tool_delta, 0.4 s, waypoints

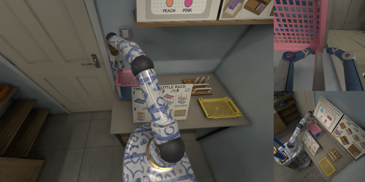R -156 546 652, -4 99 15, -91 -9 40, 46, tips 0 -31 147, 27 15 147, -27 15 147. Base. Camera 787, 0 80 60, 100 0 0

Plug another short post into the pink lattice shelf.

R500500498500500500501t500500500i500500500m500500500 B500500500
